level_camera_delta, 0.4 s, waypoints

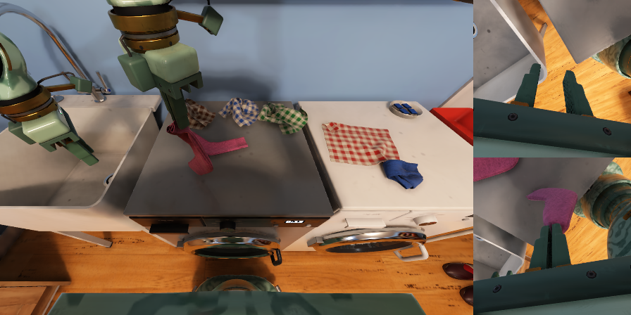R -104 186 235, 0 100 0, 75 0 -66, 3. L -348 286 234, 1 100 0, 69 -1 -72, 32. Base. Head 0 52. Camera 1297, 0 78 62, 100 0 0

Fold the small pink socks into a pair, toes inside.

R530532497499508500498 L500500500 B500500500 E501500
